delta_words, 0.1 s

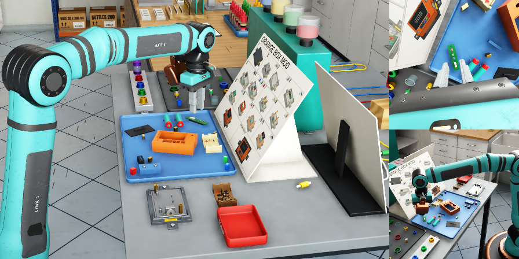R 12 701 1540, 0 100 0, -61 0 -79, 27. Camera 756, 0 45 89, 100 -1 0

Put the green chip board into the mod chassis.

R right 1 down 26 tipaway 0
